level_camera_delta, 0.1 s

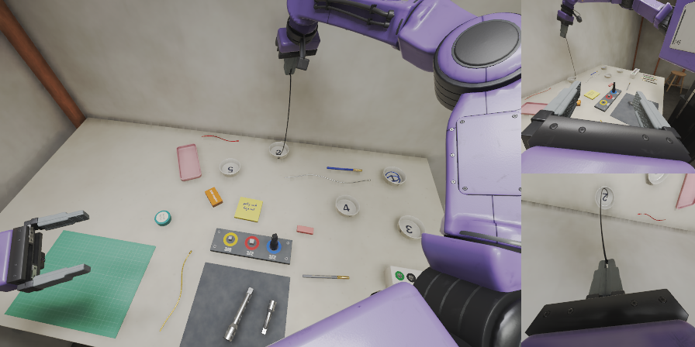R 81 373 664, -9 91 41, -98 0 -20, 4. L -337 446 185, 93 9 35, 33 15 -93, 94. Base. Camera 710, 0 79 61, 100 0 0

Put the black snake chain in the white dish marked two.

R497527517500500500496 L500500500 B500500500
